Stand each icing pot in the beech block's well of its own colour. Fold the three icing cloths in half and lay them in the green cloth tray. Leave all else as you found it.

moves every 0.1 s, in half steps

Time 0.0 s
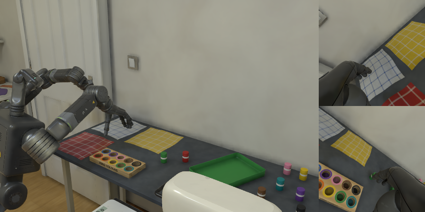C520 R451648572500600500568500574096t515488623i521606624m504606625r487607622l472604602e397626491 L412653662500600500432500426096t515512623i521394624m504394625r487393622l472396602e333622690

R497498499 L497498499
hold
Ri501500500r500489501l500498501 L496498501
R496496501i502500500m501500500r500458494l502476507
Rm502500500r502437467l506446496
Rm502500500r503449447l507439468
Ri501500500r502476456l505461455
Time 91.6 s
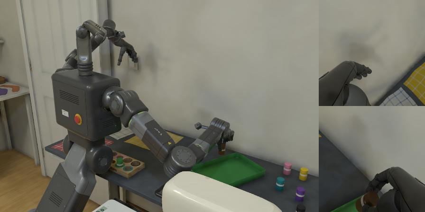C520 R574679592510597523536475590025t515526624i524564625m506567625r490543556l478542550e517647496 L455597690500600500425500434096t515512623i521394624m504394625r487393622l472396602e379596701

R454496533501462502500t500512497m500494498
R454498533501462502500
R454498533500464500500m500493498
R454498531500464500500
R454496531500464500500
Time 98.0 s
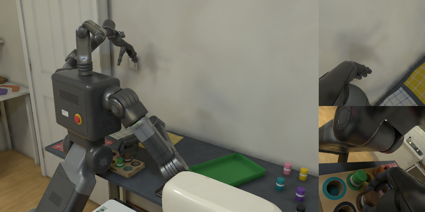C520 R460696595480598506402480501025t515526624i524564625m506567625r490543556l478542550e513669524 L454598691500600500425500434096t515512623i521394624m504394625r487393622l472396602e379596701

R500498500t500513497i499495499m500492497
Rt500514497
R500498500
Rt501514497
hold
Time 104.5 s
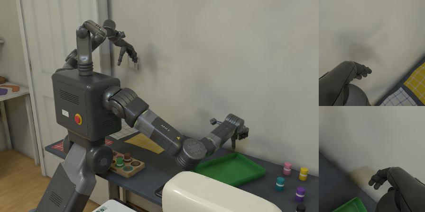C520 R595680601511597522545475586059t515510624i524584625m506584625r490540566l479539560e528648513 L455598690500600500425500434096t515512623i521394624m504394625r487393622l472396602e379596701

R562496470499538498500
R552498456499538498500
R542498439499540498500
R531500426500538500500
R527500421500538500500
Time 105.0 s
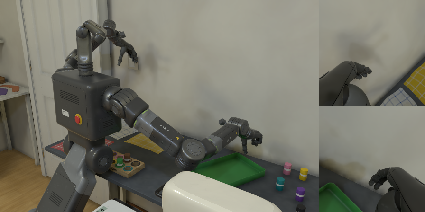C520 R610680585519597516575475562059t515510624i524584625m506584625r490540566l479539560e527647510 L455598691500600500425500434096t515512623i521394624m504394625r487393622l472396602e379596701

R527498421499538498500e482502472
R526500423499538498500
R528500422500540500500
R529500424500538500500
R529500424498538501500
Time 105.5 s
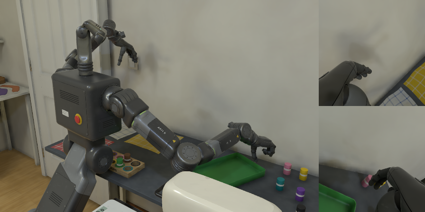C520 R619681564524597509591475532059t515510624i524584625m506584625r490540566l479539560e523647504 L455598690500600500425500434096t515512623i521394624m504394625r487393622l472396602e379596701

R528502422498538501500
R529500424499538498500
R529502431499536498500
R528506441498530501500
R528514460498520501500
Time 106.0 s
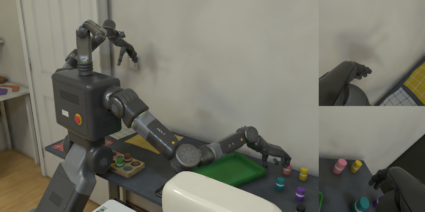C520 R627682545525597501597475502059t515510624i524584625m506584625r490540566l479539560e523649505 L455597690500600500425500434096t515512623i521394624m504394625r487393622l472396602e379596701

R527522480500510500500
R521522495500504500500
R515512499
R506504500
hold
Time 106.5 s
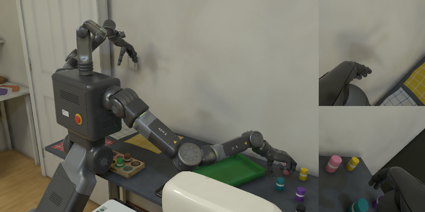C520 R632687544524597500597476499059t515510624i524584625m506584625r490540566l479539560e525650510 L455598690500600500425500434096t515512623i521394624m504394625r487393622l472396602e379596701

R498498501
hold
R498498501t500501500i500499500m500499500
R498504501
R498510501t500503500i500497500m500497500
R496520501t501504500m500499500
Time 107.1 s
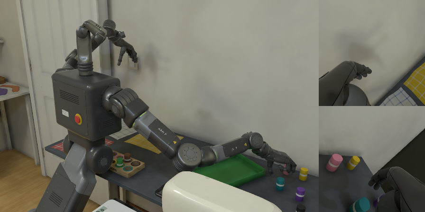C520 R632689544525597500597475499056t515511624i524582625m506582625r490540566l479539560e525650510 L455598690500600500425500434096t515512623i521394624m504394625r487393622l472396602e379596701

R496528501t501509499i499495500m500497499r500500498l500501498
R496532501t501500500i500499500m500500501r499500500l500501500
R498528501t500504500i500497500m500497500
R498520501t499499500i500499500m500499500r500500501l500500501
R498512501t500503500
